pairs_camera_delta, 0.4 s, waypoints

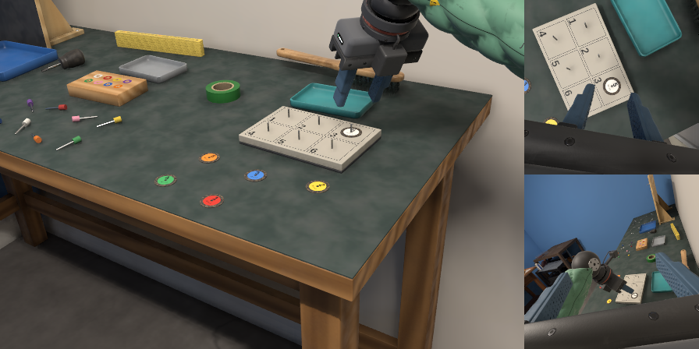R 380 -340 666, -97 1 24, 23 -34 91, 110. L 135 -114 818, -14 59 79, 95 -15 28, 44. Camera 417, -6 -86 -51

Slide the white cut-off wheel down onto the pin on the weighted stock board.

R: position x=+0 y=+0 z=+0 rotation rx=+0.0 ry=+0.0 rz=+0.1 | L: position x=-5 y=+32 z=+38 rotation rx=-21.7 ry=+7.1 rz=-9.1
